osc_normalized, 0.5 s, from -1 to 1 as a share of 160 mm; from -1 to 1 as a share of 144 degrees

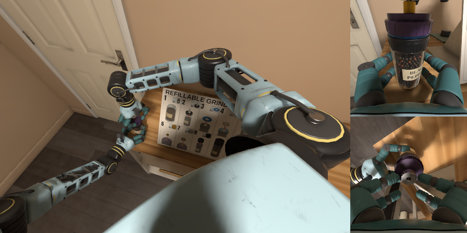R 477 -81 1017, -5 -1 -100, 22 -98 0, 30, tips 19 -23 109, 19 23 109, -19 22 109, -19 -22 109. L 495 -75 929, 48 -86 -17, -88 -48 0, 49, tips 18 32 131, 19 -33 131, -19 -34 131, -19 33 131. Base. Head -35 57. Camera 111 -40 1555, 45 -31 -84, -57 -82 0

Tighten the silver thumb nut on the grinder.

[0.101, -0.076, 0.002, 0.003, 0.001, 0.418, 0.47, 0.000, 0.000, 0.000, 0.000, 0.000, 0.000, 0.000, 0.000, 0.000, 0.000, 0.000, 0.000, 0.000, 0.000, 0.000, 0.000, 0.000, 0.000, 0.38, 0.000, 0.000, 0.000, 0.000, 0.000, 0.000, 0.000, 0.000, 0.000, 0.000, 0.000, 0.000, 0.000, 0.000, 0.000, 0.000, 0.000]
